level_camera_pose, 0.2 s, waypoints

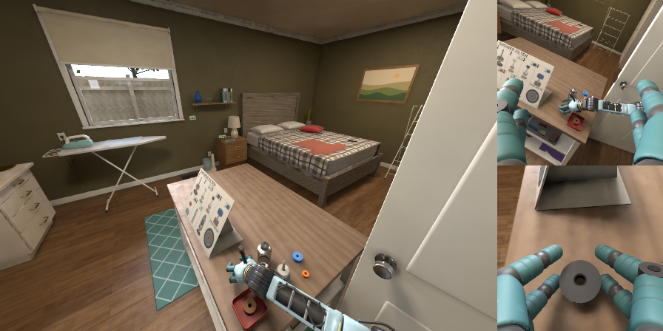R -42 659 445, -37 66 65, 87 0 50, 32, tips 19 -25 130, 19 23 131, -19 29 131, -19 -29 132. L -305 137 124, 61 27 75, 79 -28 -55, 112, tips 19 66 131, 19 -66 131, -19 -66 131, -19 66 131. Base. Camera 1517, 0 42 91, 100 0 0
R490665361463566565587500550032t500500500i500500500m500500500r500500500 L424534281561527575579472445112t500500500i500500500m500500500r500500500 B500500500

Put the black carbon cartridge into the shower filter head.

R496651361468566568590500543036t500499500i500504501m500497500r500505500 L424534281561527575579473445112
